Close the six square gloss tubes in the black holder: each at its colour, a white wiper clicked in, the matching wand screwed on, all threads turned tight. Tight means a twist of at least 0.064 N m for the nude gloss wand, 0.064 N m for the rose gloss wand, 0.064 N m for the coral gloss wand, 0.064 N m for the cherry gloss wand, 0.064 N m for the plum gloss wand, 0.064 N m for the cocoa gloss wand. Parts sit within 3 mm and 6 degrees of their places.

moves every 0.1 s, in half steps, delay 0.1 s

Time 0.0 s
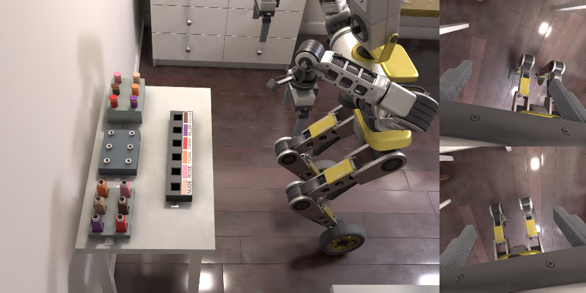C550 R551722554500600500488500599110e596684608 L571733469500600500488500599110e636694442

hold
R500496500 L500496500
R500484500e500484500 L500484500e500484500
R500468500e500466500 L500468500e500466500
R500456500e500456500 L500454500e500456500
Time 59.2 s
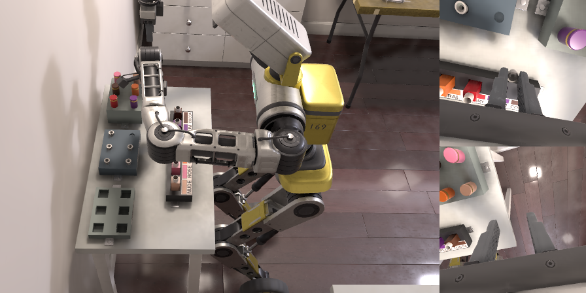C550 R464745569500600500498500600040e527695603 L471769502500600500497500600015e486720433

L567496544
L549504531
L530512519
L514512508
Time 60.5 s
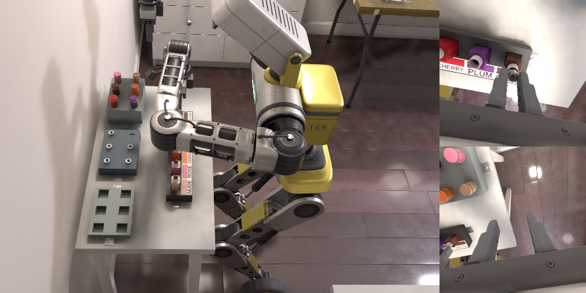C550 R464745569500600500498500600040e527696603 L490771514500600500497500600015e487721443

L502526500
L502530500
L502534500
L502538500
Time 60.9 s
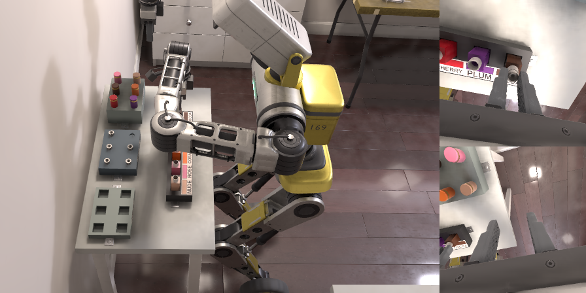C550 R464745569500600500498500600040e527695603 L490772514499600500497500600015e487721442

L502538500
L502534500
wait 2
L502514500
L502502500500500498515
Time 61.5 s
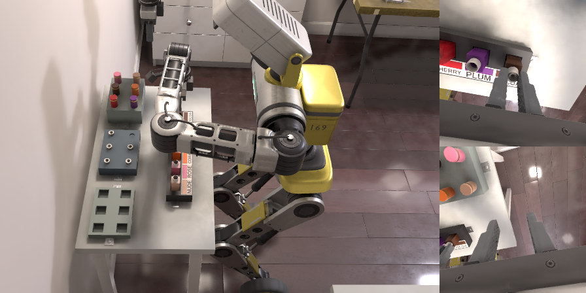C550 R464745569500600500498500600040e527696603 L490773514499600500497500600015e487722442

L502498500
L502496500500500500500
L500496500
hold
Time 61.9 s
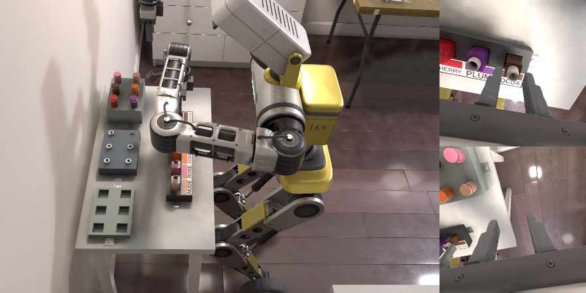C550 R464745569500600500498500600040e527696603 L490773514500600500497500600030e487722442

L500496500
L498494500
L486492496
L470490487
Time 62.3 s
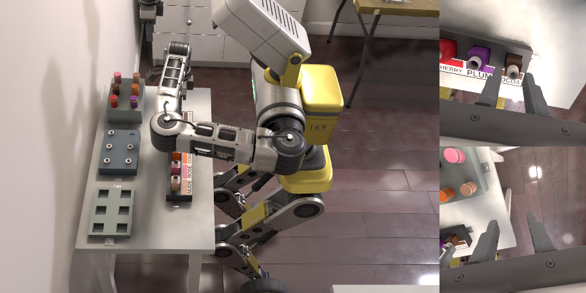C550 R464745569500600500498500600040e527696603 L490772514500600500497500600030e487722442

L443494475
L415502462e495496468
L399510456e495498468
L395516454e497502474
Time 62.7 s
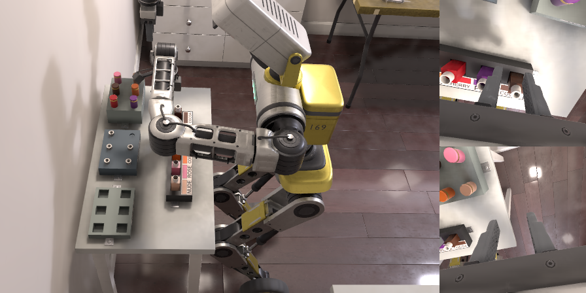C550 R464745569500600500498500600040e527695603 L481771511500600500497500600030e486721438

L395522454
L397522456
L403524458
L415526462
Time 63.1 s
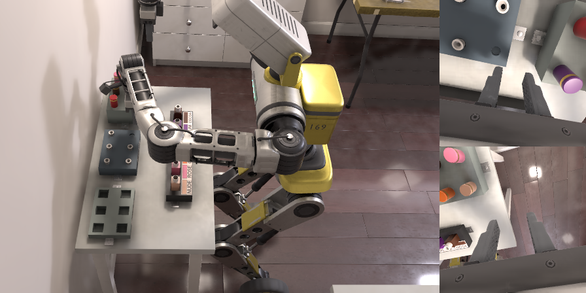C550 R464745569500600500498500600040e527695603 L456775499500600500497500600030e486722434

L433526470
L450524481
L470522489
L486520496
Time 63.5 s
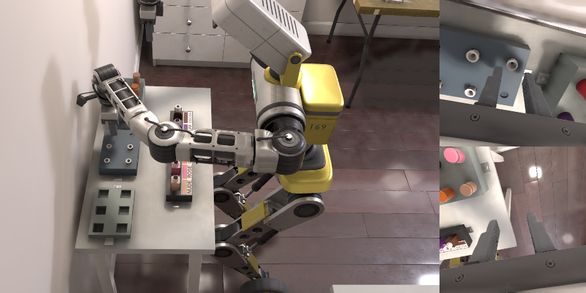C550 R464745569500600500498500600040e527695603 L442780493500600500497500600030e486725437

hold
L500502500
hold
hold
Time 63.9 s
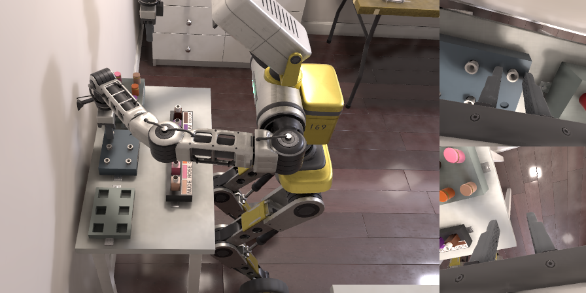C550 R464745569500600500498500600040e527695603 L439783492500600500497500600030e486726438

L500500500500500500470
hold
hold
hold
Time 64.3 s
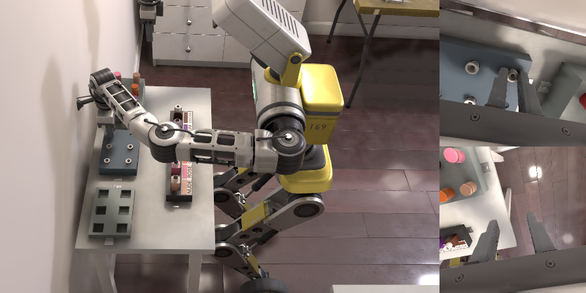C550 R464745569500600500498500600040e527695603 L439783492500600500497500600015e486726438

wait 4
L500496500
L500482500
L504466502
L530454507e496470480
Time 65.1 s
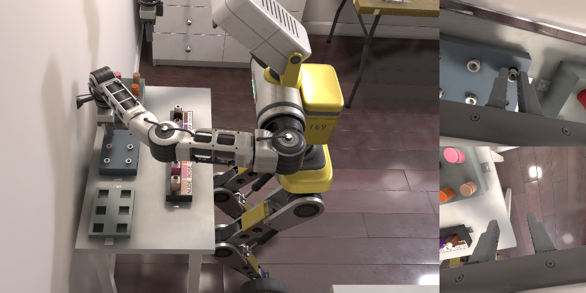C550 R464745569500600500498500600040e527695603 L439781492500600500497500600015e486726437

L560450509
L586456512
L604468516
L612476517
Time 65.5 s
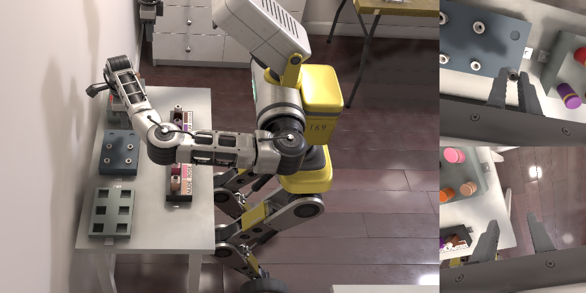C550 R464745569500600500498500600040e527696603 L453771494499600500497500600016e486720431

L612480517
L608484519e500490496
L602490516e500490504
L588496514
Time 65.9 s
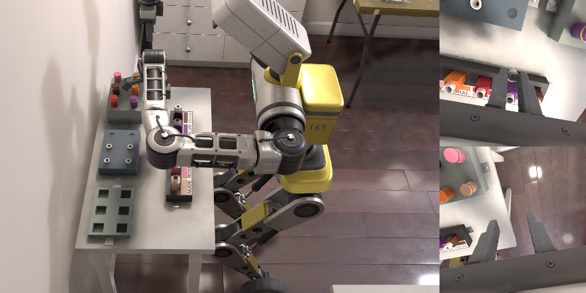C550 R464745569500600500498500600040e527695603 L476766498499600500497500600015e486719427

L570502512
L546508509
L528512505
L512510502
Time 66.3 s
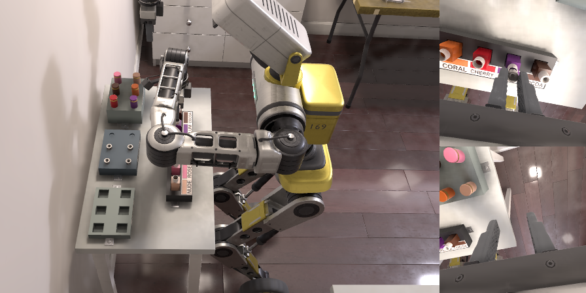C550 R464745569500600500498500600040e527695604 L489767500500600500497500600015e486719428

hold
hold
hold
Re500508498 L500506500
L498514500
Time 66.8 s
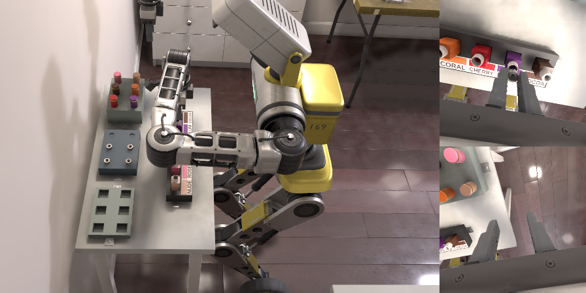C550 R464745569500600500498500600040e527695604 L490768500500600500497500600015e486719429

L498518500
L500518500
L500518500
L500522500
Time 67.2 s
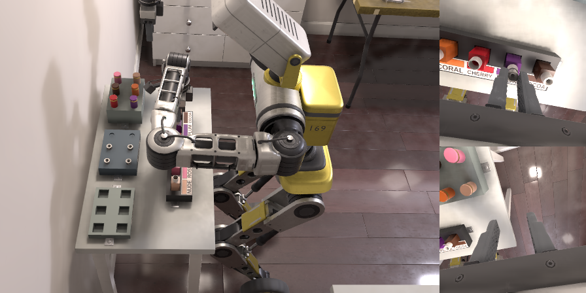C550 R464745569500600500498500600040e527696603 L490771501500600500497500600015e486722429

L500526500
L500530500
L500536500
L500538500
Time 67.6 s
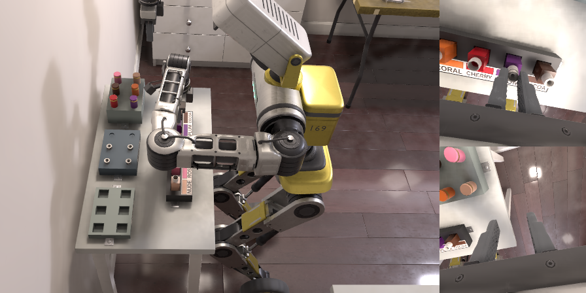C550 R464745569500600500498500600040e527696603 L490772500499600501497499600015e486722428

L500534500
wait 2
L500514500
L500502500498500498515
L500498500
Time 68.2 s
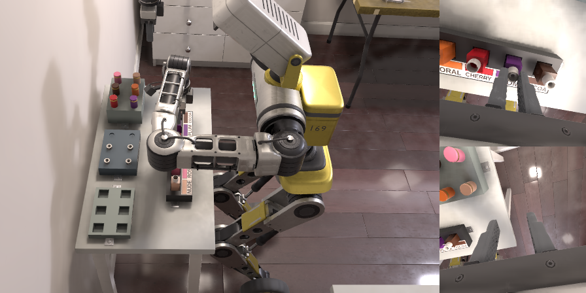C550 R464745569500600500498500600040e527696603 L490773500499600500497499600015e486723428

hold
hold
L500498500
L500496500
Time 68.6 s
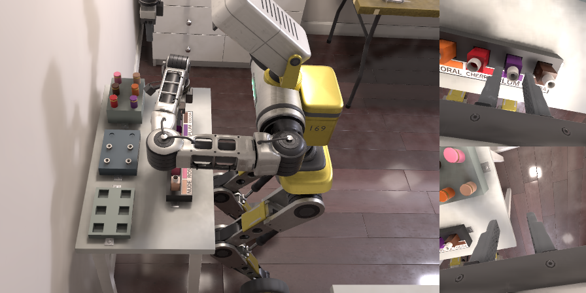C550 R464745569500600500498500600040e527696603 L490773500500600500497500600030e486723429

L498494500
L488490494
L472486483
L447490465
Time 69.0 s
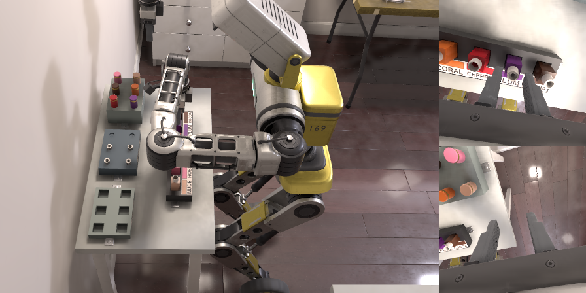C550 R464745569500600500498500600040e527696603 L489771500500600500497500600030e486722428

L423500450
L407512442
L403520442
L411528446e505506468
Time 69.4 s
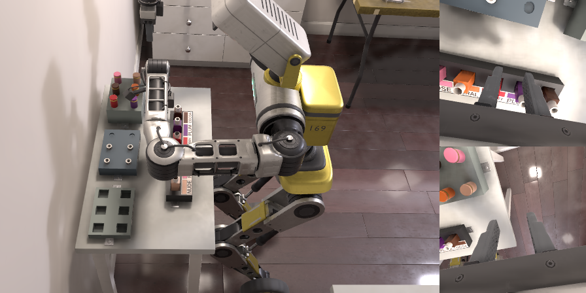C550 R464745569500600500498500600040e527696603 L474771490500600500497500600030e486723420

L423534452
L443536463
L463538475
L480532488
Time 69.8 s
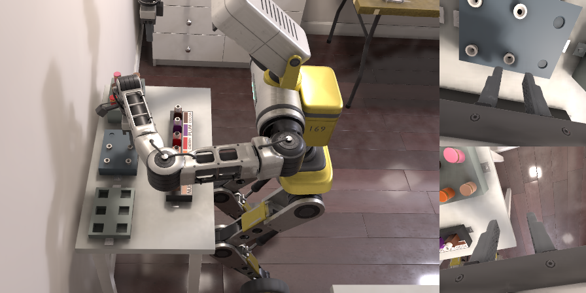C550 R464745569500600500498500600040e527697603 L458778480500600500497500600030e487725415

L492522496
L500512500
hold
hold
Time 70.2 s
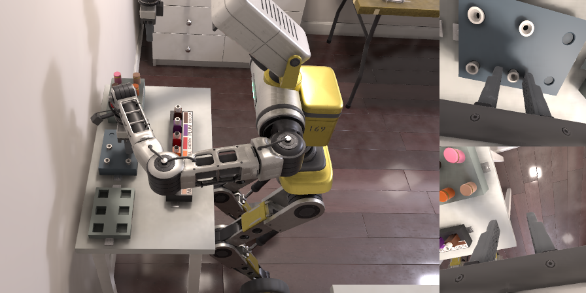C550 R464745569500600500498500600040e527697603 L455783478500600500497500600030e488728414

L500500500500502500470
hold
hold
hold
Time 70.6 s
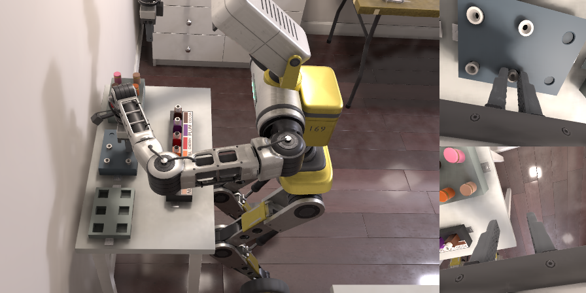C550 R464745569500600500498500600040e527697603 L455783478500600500498500600015e488728414

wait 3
L500498502
L500494502
L500478500
L508460500
L542444509
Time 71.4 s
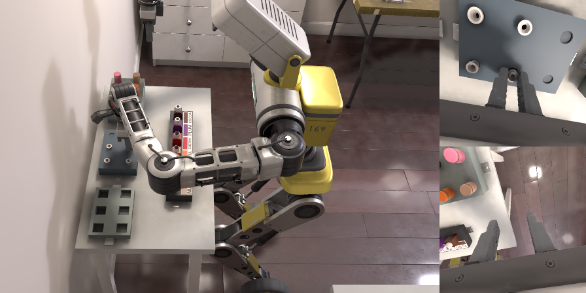C550 R464745569500600500498500600040e527697603 L455781479500600500498500600015e488727414

L580440518
L605450524e502470492
L613464525
L605480522
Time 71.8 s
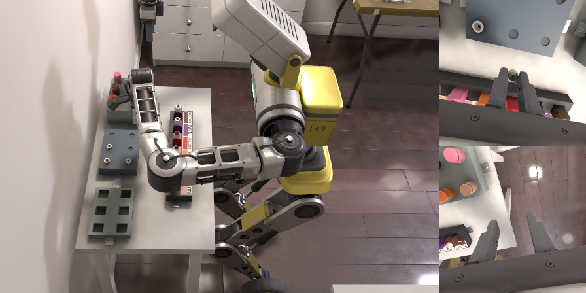C550 R464745569500600500498500600040e527696603 L467770481499600500498500600015e488721412

L590492520
L562504513
L536512509
L514512504
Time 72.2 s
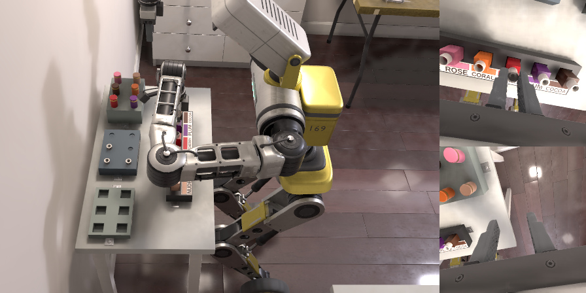C550 R464745569500600500498500600040e527696603 L489767486499600500498500600015e487720414

hold
L500500500
hold
L500500500
L500506500
L502514500502500500500
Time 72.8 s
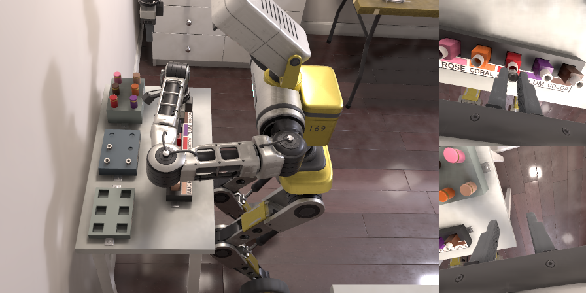C550 R464745569500600500498500600040e527696603 L490768486500600500498500600015e487721415

L502520500
L500520500
L500518500
L500522500
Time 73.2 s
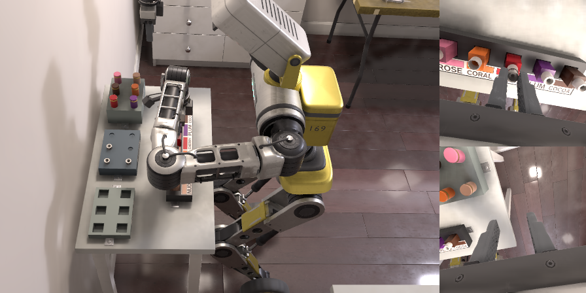C550 R464745569500600500498500600040e527696603 L491771486500600501498499600015e487722414

L500524500
L500528500
L500534500
L500536500
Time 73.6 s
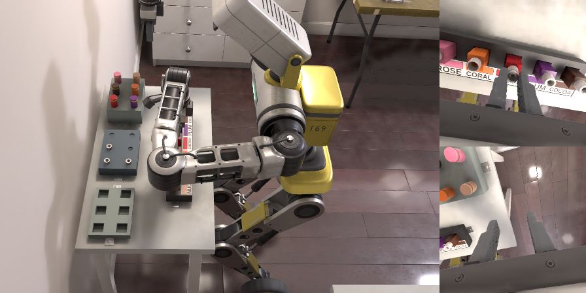C550 R464745569500600500498500600040e527696603 L491772486500600501498499600015e487723414

L500532500
hold
hold
L500514500
L500500500498500498515
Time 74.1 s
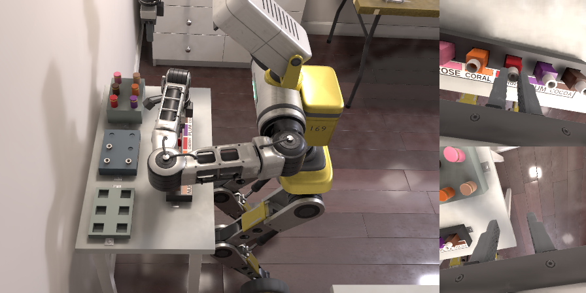C550 R464745569500600500498500600040e527696603 L491773486499600501498499600015e487724414

L500498500
L500496500
hold
L500498500
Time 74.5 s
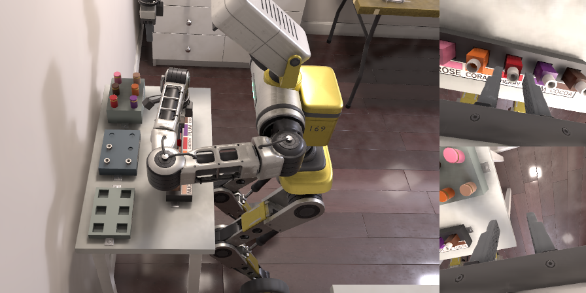C550 R464745569500600500498500600040e527696603 L491773486500600500498500600030e487724415

L500496500
L498494500
L482492498
L460490493
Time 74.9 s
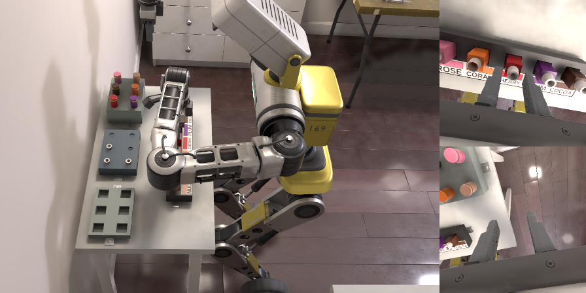C550 R464745569500600500498500600040e527696603 L490772486500600500498500600030e487723415

L424496486
L394506484e502496492
L378516481
L374522479
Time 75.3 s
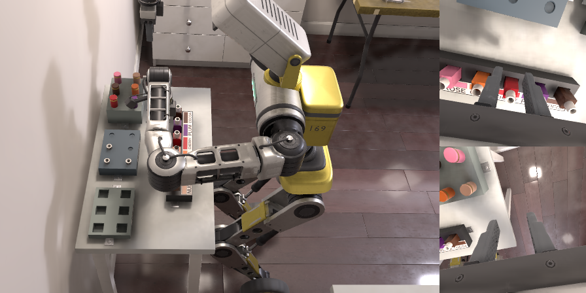C550 R464745569500600500498500600040e527696603 L479771484500600500498500600030e488722413

L378528479
L386530481
L406532486
L430530490
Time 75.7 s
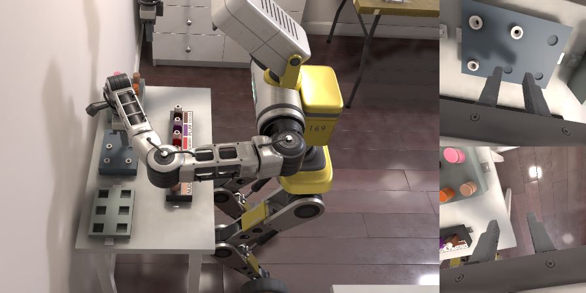C550 R464745569500600500498500600040e527696603 L450777480501600500498500600030e487725418

L458526495
L480522498
L494514500
hold
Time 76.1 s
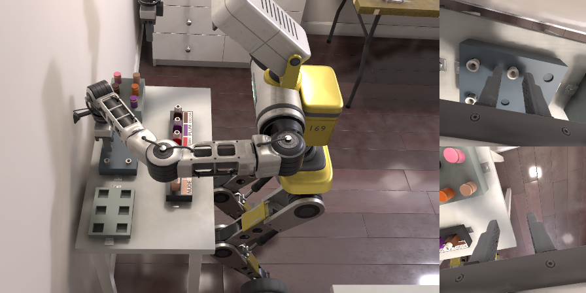C550 R464745569500600500498500600040e527696603 L440782478501600500498500600030e486727423

hold
L500500500
L500500500500498500470
hold
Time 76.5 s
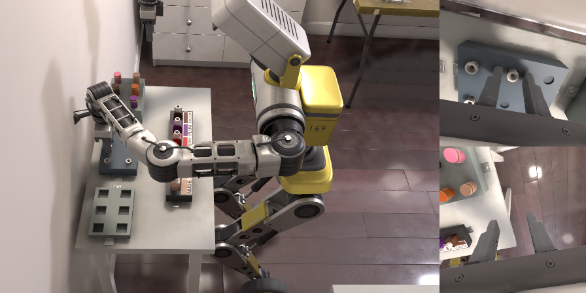C550 R464745569500600500498500600040e527696603 L439783478500600500498500600030e486728423

hold
hold
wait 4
L500494500
L500478500e500482498
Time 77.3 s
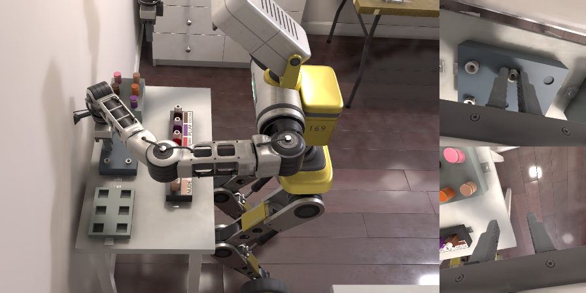C550 R464745569500600500498500600040e527696603 L439783478500600500497500600015e486728423

L506458498e502472488
L544448495e503472464
L586448490500500500500
L614456487
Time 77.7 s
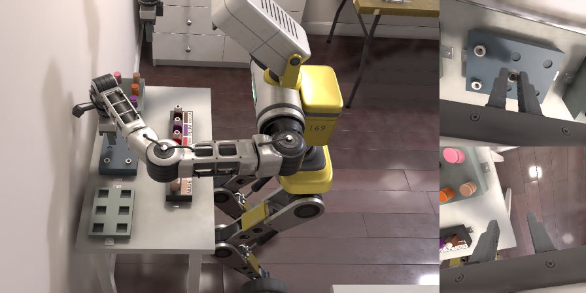C550 R464745569500600500498500600040e527696603 L443775478500600500497500600015e486723420

L628468485
L632478485e517488442
L628484485
L612490487
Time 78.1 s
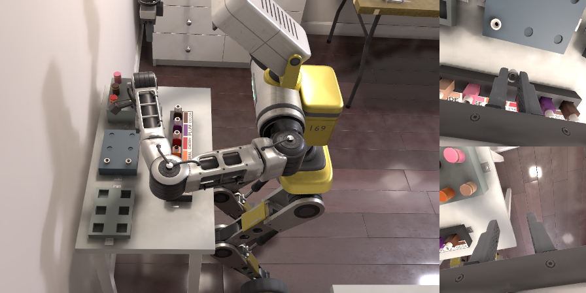C550 R464745569500600500498500600040e527696603 L472767474499600500497500600015e490720406

L592498490
L564508494
L538514497
L518510498
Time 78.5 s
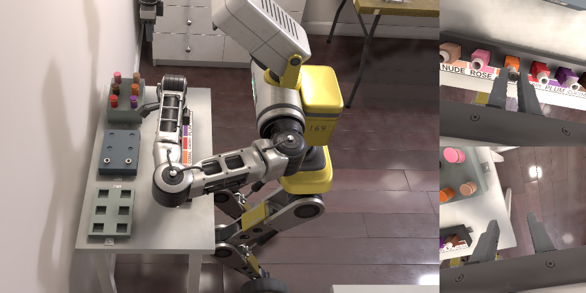C550 R464745569500600500498500600040e527696603 L490767472500600500497500600015e492720401

hold
hold
hold
L500508500
L500516500
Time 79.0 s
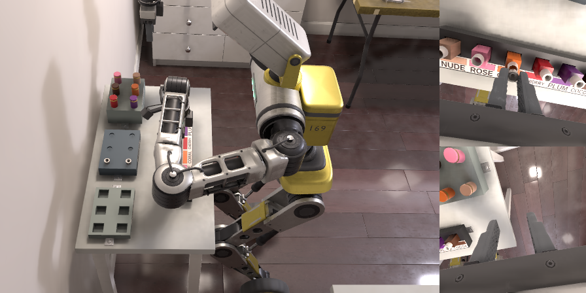C550 R464745569500600500498500600040e527696603 L491768472500600500497500600015e492721401

L500518500
L500518500
L500518500
L500522500
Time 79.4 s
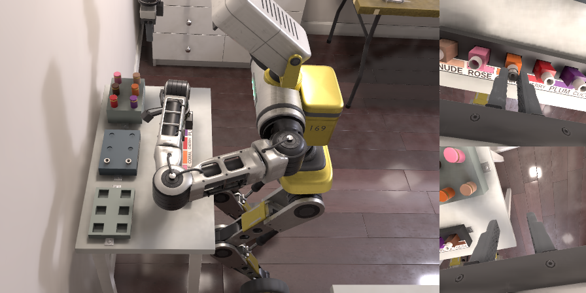C550 R464745569500600500498500600040e527696603 L491771472500600500497500600015e492722400

L500526500
L500530500
L500534500
L500538500
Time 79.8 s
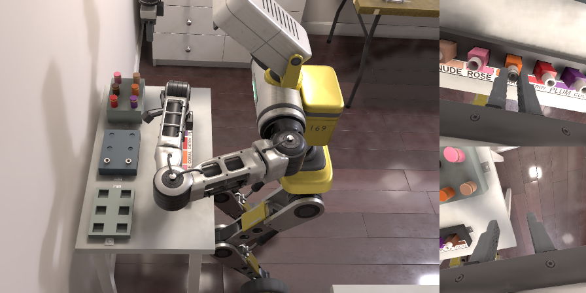C550 R464745569500600500498500600040e527696603 L491772472499600500497500600015e492723400

hold
L502532500
hold
hold
L502514500
